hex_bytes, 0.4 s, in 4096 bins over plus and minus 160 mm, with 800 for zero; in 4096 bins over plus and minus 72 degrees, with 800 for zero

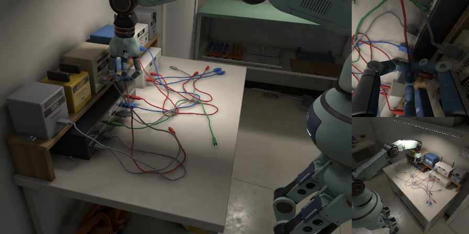R -149 439 899, -6 100 2, -94 -6 34, 0, tips 0 -9 133, 6 4 133, -8 3 133. Base. Camera 565, 2 54 84, 100 -4 0

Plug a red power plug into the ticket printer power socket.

8258077CE7D67FE82ACDF80084F7A47B27D876484E7D7771800800800
